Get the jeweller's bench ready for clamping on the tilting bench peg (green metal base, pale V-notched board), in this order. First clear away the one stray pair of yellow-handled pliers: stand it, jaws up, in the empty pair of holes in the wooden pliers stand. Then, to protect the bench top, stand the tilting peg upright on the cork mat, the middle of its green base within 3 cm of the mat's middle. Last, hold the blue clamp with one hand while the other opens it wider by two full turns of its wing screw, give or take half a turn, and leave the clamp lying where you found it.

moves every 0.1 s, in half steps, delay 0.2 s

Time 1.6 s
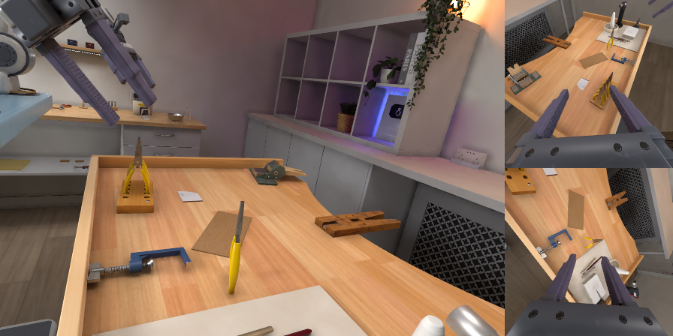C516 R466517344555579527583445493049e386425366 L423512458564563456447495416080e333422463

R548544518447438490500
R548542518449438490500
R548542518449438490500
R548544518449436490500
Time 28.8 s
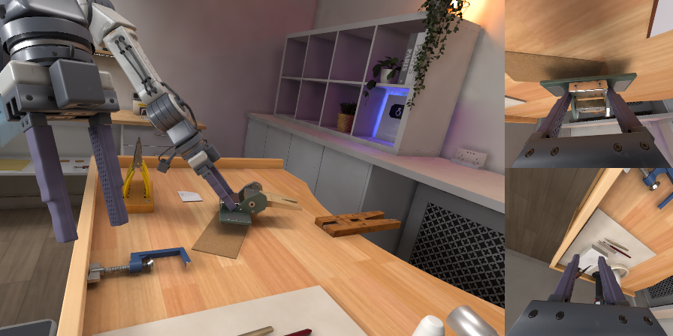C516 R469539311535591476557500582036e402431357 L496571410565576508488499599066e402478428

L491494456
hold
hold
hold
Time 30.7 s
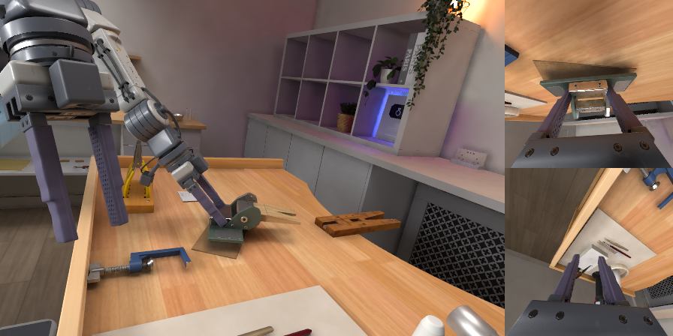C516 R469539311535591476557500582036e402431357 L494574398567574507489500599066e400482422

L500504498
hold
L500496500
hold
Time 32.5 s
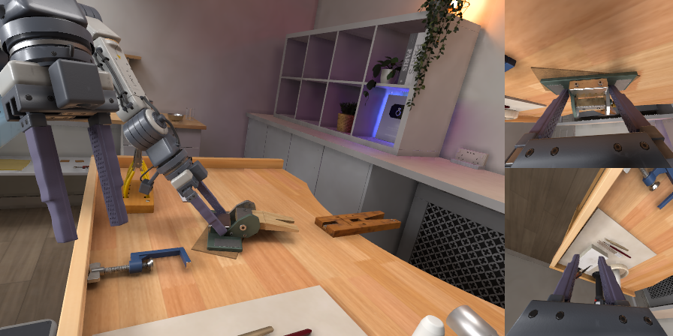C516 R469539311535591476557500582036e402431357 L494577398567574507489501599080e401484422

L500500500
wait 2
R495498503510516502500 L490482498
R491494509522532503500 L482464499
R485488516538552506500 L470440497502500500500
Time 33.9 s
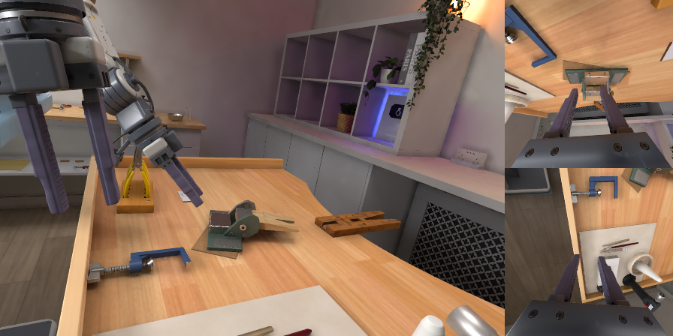C516 R463535318521598507597478514036e403433352 L478562387562578509478505597040e390470416

R486496526558578507500 L421516396480472523500
R488496526560578507500 L443512426485480518500
R490494525558578507500 L468506458
R490494525560576506500
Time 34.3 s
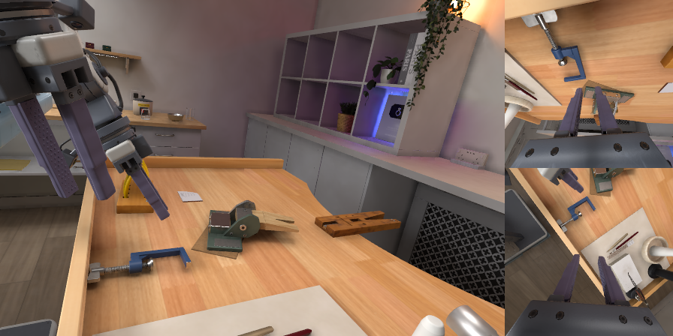C516 R461534322525593528592486464036e402435347 L465565370550586510461512591024e386475408

R492494523560576504500
R490494523562576504500
R493496521562576502500
R493498519562574502500
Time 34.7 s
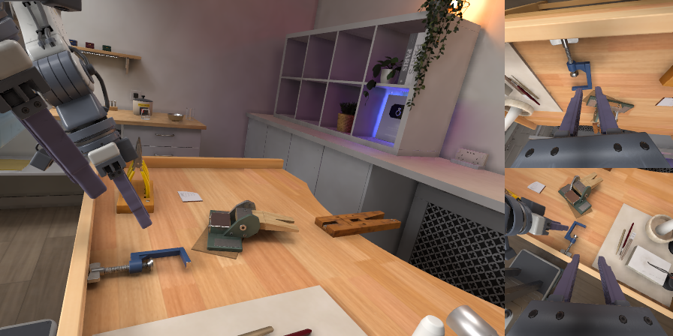C516 R460533326538581544568508427036e399436343 L462565366547588509458513590024e386476407

R493500517563574500500
R493504517563572498500
R492508515563572496500
R492510513563572496500
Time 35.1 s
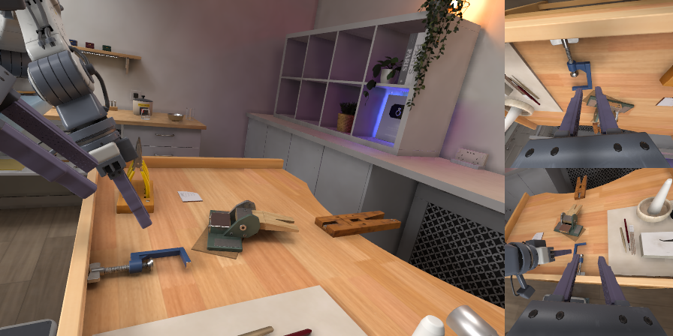C516 R459533330558564550532538413036e395437338 L462565366547588509458513590024e386476407

R492510511561570496500
R495508507545550497500
hold
R498500500
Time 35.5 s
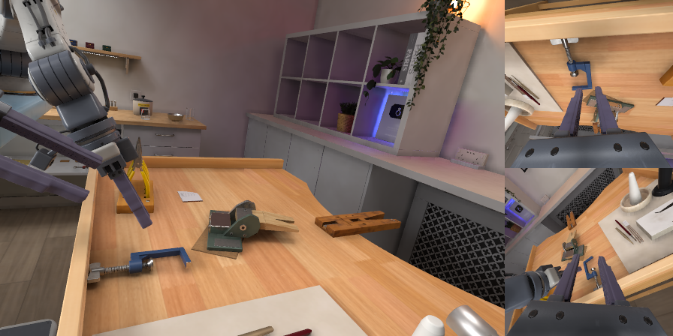C516 R457535332579546542500567426036e393439333 L462565366547588509458513590024e386476407

hold
hold
hold
hold
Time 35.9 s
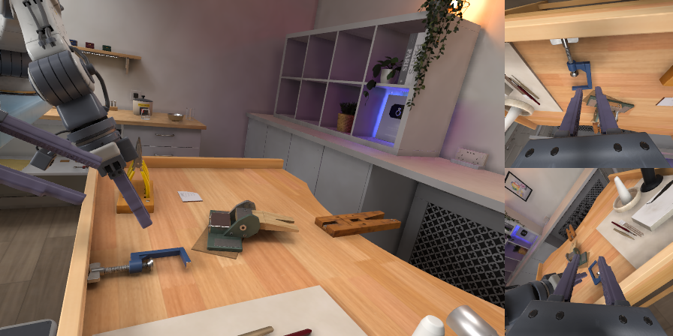C516 R457535332582543539495572431036e393440333 L462565366547588509458513590024e386476407

hold
L502498500
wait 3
R500500500 L504514501500498500500
L510528502502498500497
L516548503
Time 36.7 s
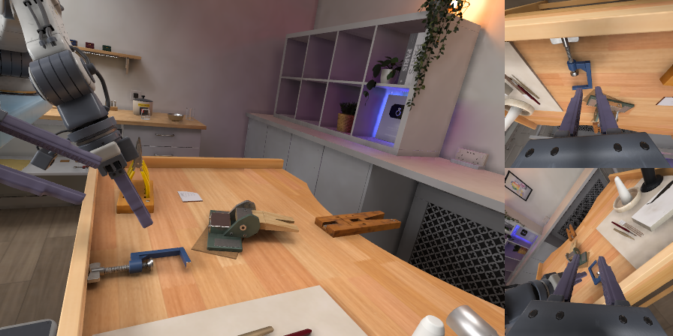C516 R457535332582543539495572431036e393440333 L462565366547588509458513590024e386476407

L519558505
L519556505
L518550503
L514540502
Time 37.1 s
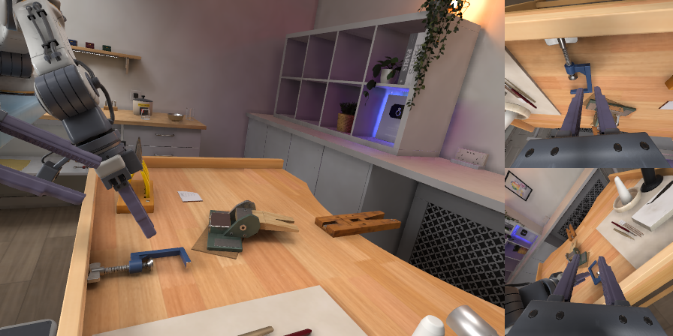C516 R457535332582543539495572431036e393440333 L465572367547588510457512590021e389484406

L510534502
L508522501
hold
L502504500
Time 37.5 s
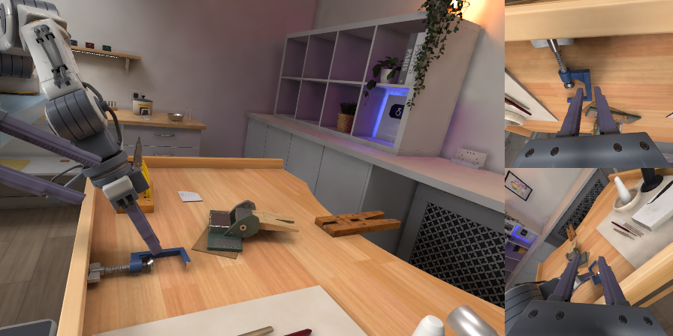C516 R457535332582543539495572431036e393440333 L467579367547588510457512590021e390490406

L500502500500500500479
hold
hold
hold
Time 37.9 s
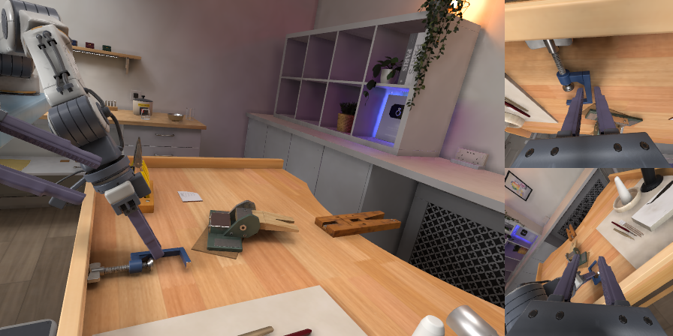C516 R457535332582543539495572431036e393440333 L468580367547588510457513590011e390490406

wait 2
L502486502
L506470503498498500500
L512448500494498501500
L519434495488496502500
L525434486477496506500
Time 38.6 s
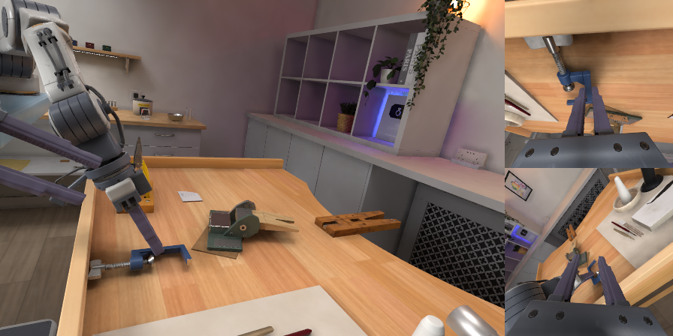C516 R457535332582543539495572431036e393440333 L468577368547588510457513589012e390488407

L528442476468494507500
L529454468462494510500
L530462466460492510500
L530466466458494509500
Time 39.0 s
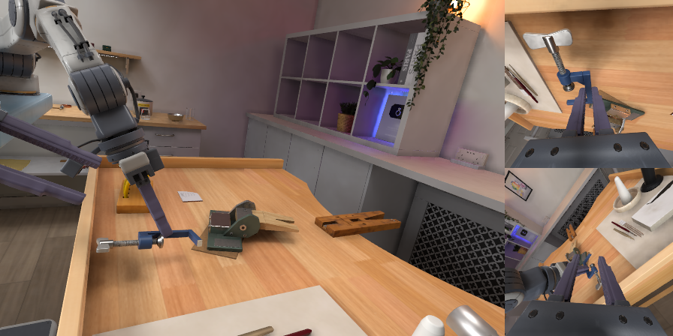C516 R457535332582543539495572431036e393440333 L472567364543590498453524585012e392484410

L532466467458494509500
L532464465456494509500
L532464465456492511500
L530464466456492511500
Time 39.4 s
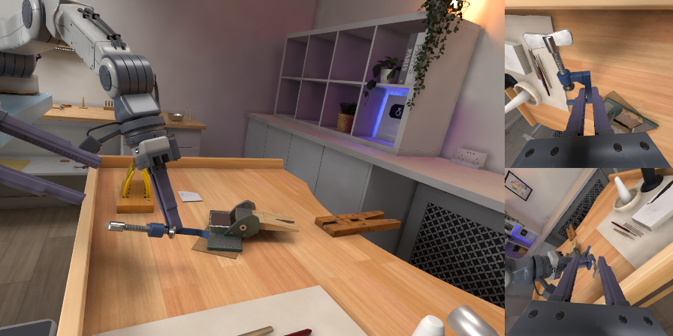C516 R457535332582543539495572431036e393440333 L477562359539590478449540576012e396484415

L529466468458494509500
L522474477469496505500
hold
hold
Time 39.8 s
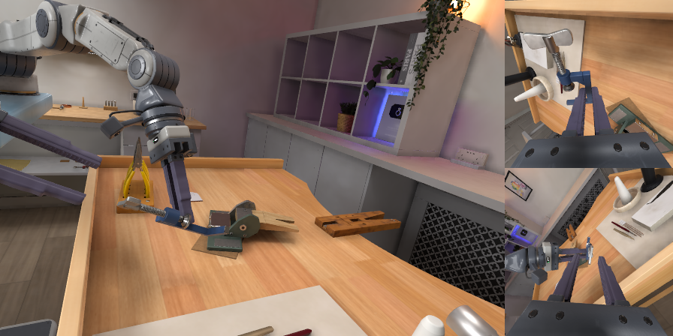C516 R457535332582543539495572431036e393440333 L482557354535585459443553563012e399488418

hold
hold
R513506508500502500497
R528514517502502500495
R545522525
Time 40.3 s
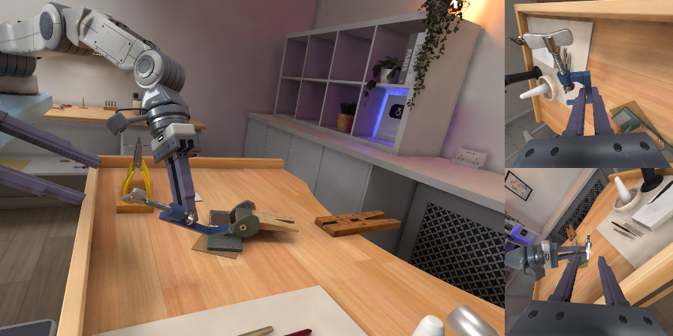C516 R457535332582543539495572431036e393440333 L483556353535583457443555561012e400488419

R550526526502502500500
R551526524
R545524521
R532516515500500500497
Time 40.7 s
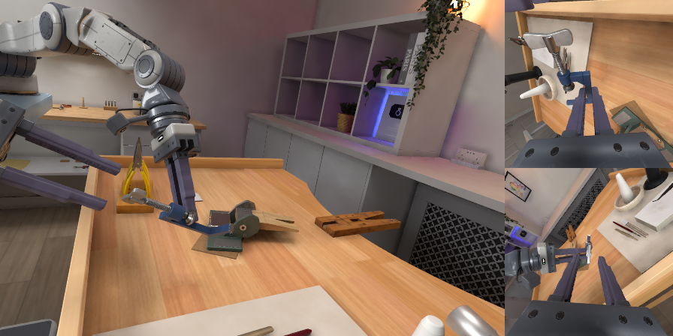C516 R464538336582542538495573431032e400443332 L483556353535583457443555561012e400488419

hold
hold
R500500500500500500472
hold
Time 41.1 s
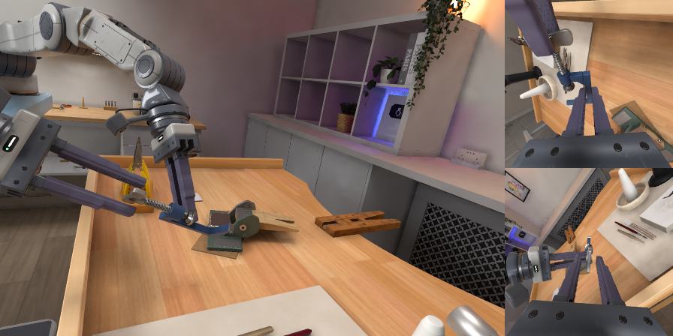C516 R469541338582542539495573432028e403444333 L483556353535583457443555561012e400488419

hold
hold
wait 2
R500498500470486485500
R500498500438470472500
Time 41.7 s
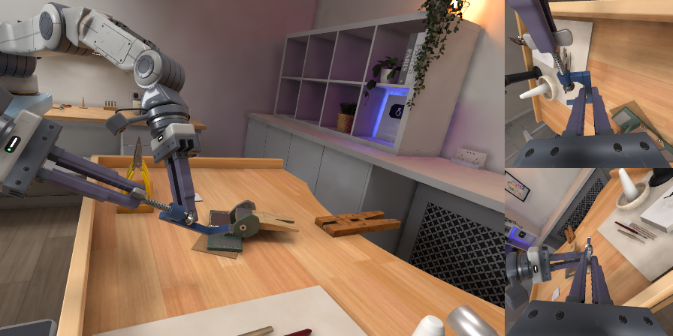C516 R469541338582542539495573432008e403444333 L483556353535583457443555561012e400488419

R500498500406452457500
R498500500389442448500
R498500500379438444500
R498500498376436442500
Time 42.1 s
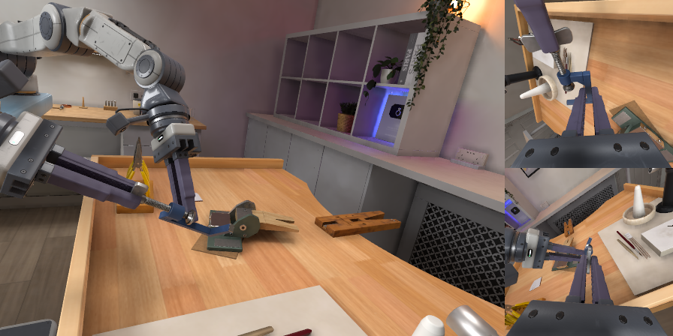C516 R469541338582542538523536410008e403444333 L483556353535583457443555561012e400488419

R500500498374436441500
R500500498374434441500
R500500498374434441500
R500500498374434441500
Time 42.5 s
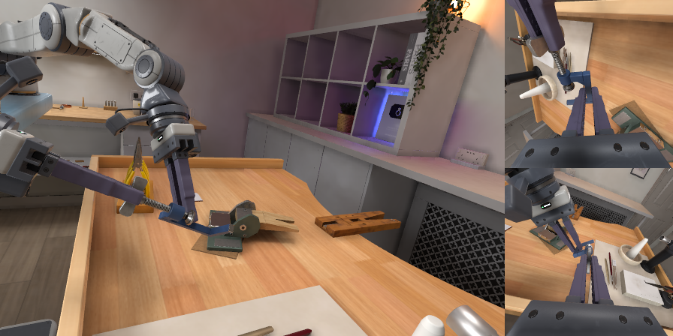C516 R469541338582542538555461426008e403444333 L483556353535584458443555561012e400488419

R500500498374436441500
R500500498372436441500
R498498498372436439500
R500498498372436441500
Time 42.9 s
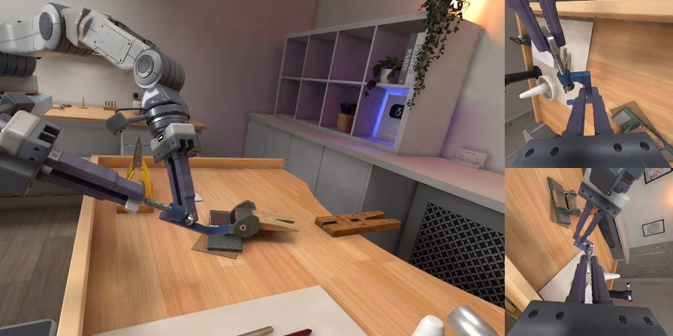C516 R469541338582542539548412495008e403444333 L483556353535584458442555561012e400488419

R500498498374434441500
R500498498374436441500
R500498498374434441500
R500498498378436442500
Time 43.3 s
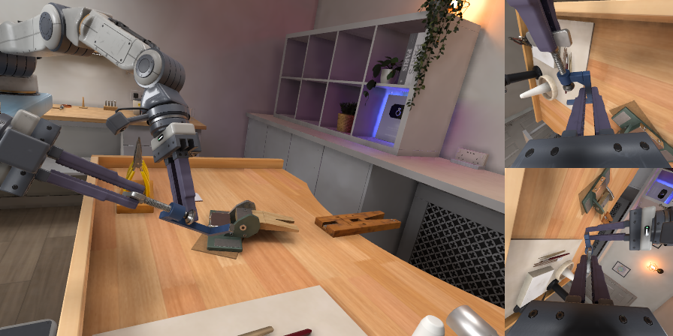C516 R469541338582543538506427568008e403444333 L483556353535583457442555560012e400488419

R500498500391444448500
R500498500412456458500
R500498500444472473500
R500498500472486487516
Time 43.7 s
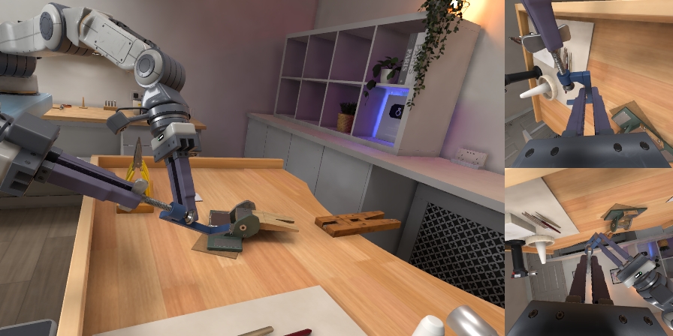C516 R469541338582542539465484592008e403444333 L483556353535583457442555560012e400488419

hold
hold
hold
R500500500506504501540
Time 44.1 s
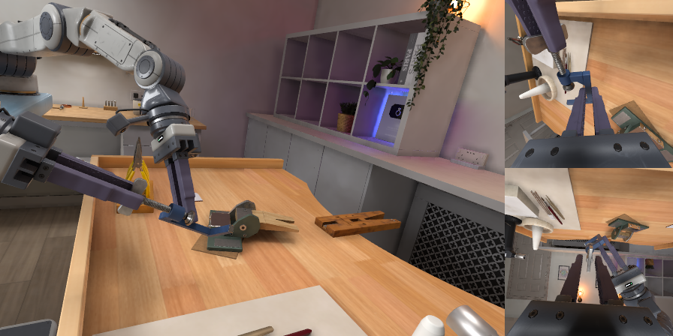C516 R469541338582543538458498591024e403444333 L483556353535584457443555561012e400488419

R500500500530516513540
R498500500560532528512
R498500500590546543500
R498500500609556552500
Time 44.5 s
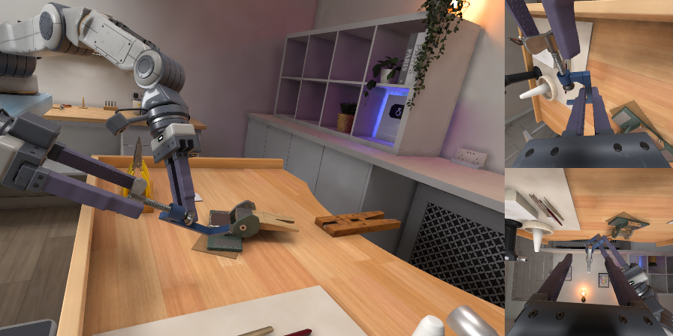C516 R469541338582542538466484592066e403444333 L483556353535583457443555561012e400488419

R500500500621562556500
R500500500624564558500
R500500502626566559500
R500500502626566559500
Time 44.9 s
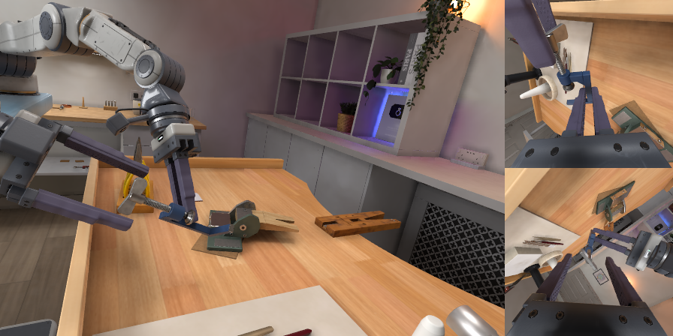C516 R469541338582542538508425566066e403444333 L483556353535583457443555561012e400488419

R500500500626566559500
R500500500626566559500
R500500500626564559500
R500500500626564559500
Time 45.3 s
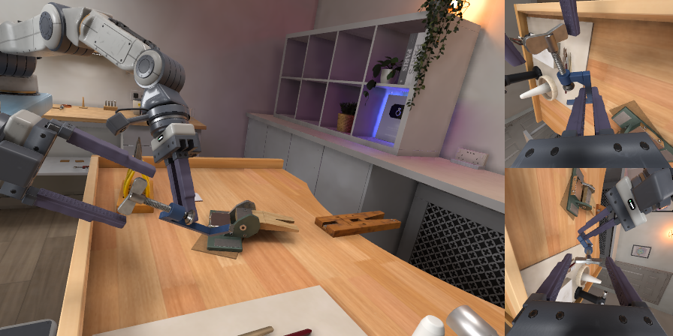C516 R469541338582542538548413493066e403444333 L483556353535583457443555561012e400488419

R500498500626564559500
R500498500626566559500
R500498500626566559500
R500500500626566559500
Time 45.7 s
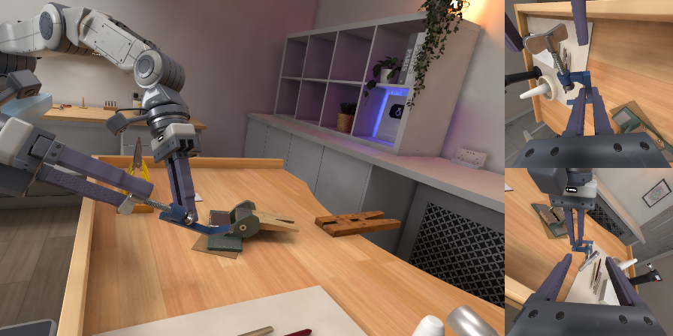C516 R469541338582542538556454432066e403444333 L483556353535583457443555561012e400488419

R500500500626566559500
R498500500626566559500
R498500500626566559500
R498500500626564559500
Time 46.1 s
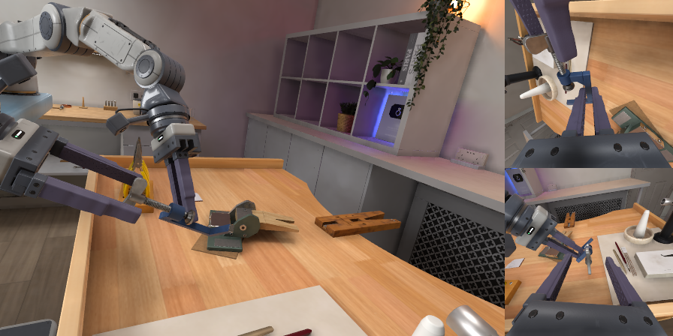C516 R469541338582542538522539410066e403444333 L483556353535583457443555561012e400488419

R500500500626564559500
R500500500626564559500
R500498500626566561500
R500498502626566561500
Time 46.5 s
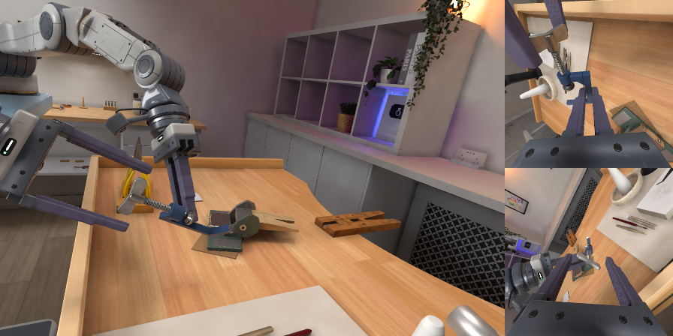C516 R469541338582542538474588460066e403444332 L483556353535583457443555561012e400488419

R500498502626566561500
R500500502622564558500
R500500500608556550500
R500500500587546540500
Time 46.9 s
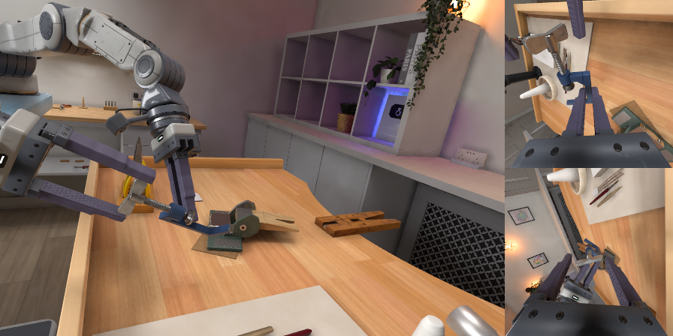C516 R469541338582543538444574538066e403444333 L483556353535583457443555561012e400488419

R500500500555528525500
R500500500528514513460
R500500500510504504460
R500500500502502502460
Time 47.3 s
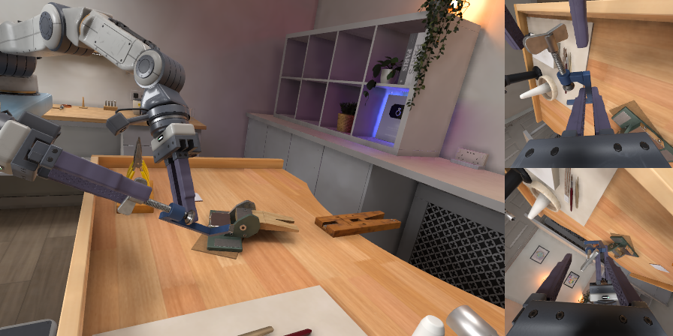C516 R469541338582542538445542572045e403444333 L483556353535583457443555561012e400488419

R498500500500500500474
hold
hold
R500498500
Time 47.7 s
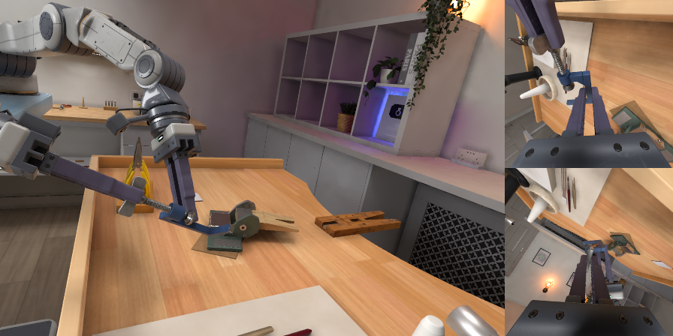C516 R469541338582542538445541573008e403444333 L483556353535583457443555561012e400488419

hold
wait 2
R500500500470486485500
R500500500438468472500
R500500500406452457500
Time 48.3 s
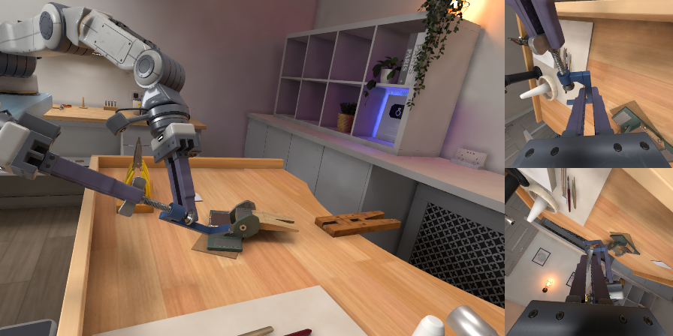C516 R469541338582542538444544571008e403444333 L483556353535583457443555561012e400488419

R500498498389442448500
R500498498380438442500
R500498498376436442500
R500498500374436441500
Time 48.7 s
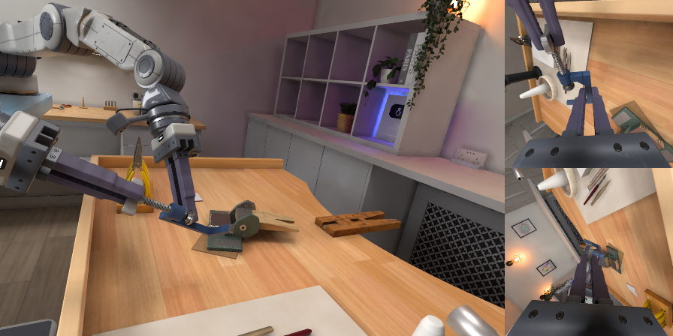C516 R469541338582543539449584516007e403444333 L483556353535583457442555561012e400488419

R500500500374436441500
R500500500374436439500
R500500498374434439500
R500498498374434441500
